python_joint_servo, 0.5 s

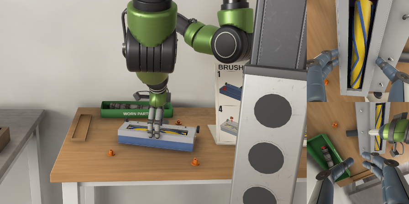R joints 22 -16 127 -28 -89 -129, 341 -370 232, -1 9 -100, -21 97 9, 18, tips 0 -18 145, 12 17 147, -12 17 147. L joints -67 13 66 10 -40 164, 267 -258 55, -1 1 -100, 21 -98 -1, 77, tips 0 47 145, 12 -47 147, -12 -47 147. Torso joints 792. Base. Camera -152 713 474, 39 -87 -29, -91 -42 3
right.servo_j([0.379, -0.283, 2.222, -0.492, -1.558, -2.248])
right.gripper.move(0.018)
right.move_thumb(0.000, -0.018, 0.145)
right.move_index(0.012, 0.017, 0.147)
right.move_middle(-0.012, 0.017, 0.147)
left.servo_j([-1.175, 0.219, 1.147, 0.182, -0.694, 2.862])
left.gripper.move(0.077)
left.move_thumb(0.000, 0.047, 0.145)
left.move_index(0.012, -0.047, 0.147)
left.move_middle(-0.012, -0.047, 0.147)
torso.move(0.792)
base.move(0.000, 0.000, 0.000)

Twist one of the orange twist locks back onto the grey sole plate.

right.servo_j([0.380, -0.282, 2.221, -0.492, -1.558, -2.249])
right.move_thumb(0.000, -0.018, 0.146)
right.move_middle(-0.012, 0.017, 0.146)
left.servo_j([-1.175, 0.218, 1.145, 0.182, -0.694, 2.861])
left.gripper.move(0.092)
left.move_thumb(0.000, 0.057, 0.145)
left.move_index(0.012, -0.055, 0.147)
left.move_middle(-0.012, -0.055, 0.147)
